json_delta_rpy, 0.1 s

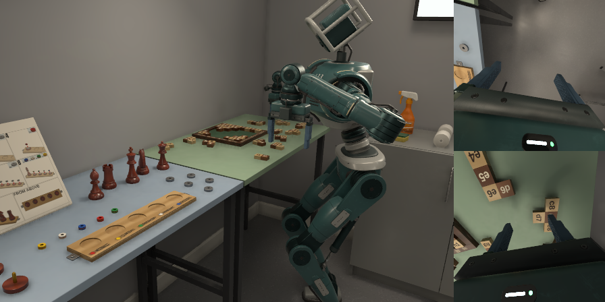R 227 -598 866, 0 0 -100, -58 -82 0, 73. L 265 439 1013, 0 1 -100, -86 50 0, 110. Base. Camera 406 1660 1373, 4 -95 -31, -100 -5 2

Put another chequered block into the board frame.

{"right": {"position": {"x": -7.7, "y": -4.4, "z": -1.1}, "rotation": {"roll": 0.1, "pitch": -0.3, "yaw": -2.1}}}
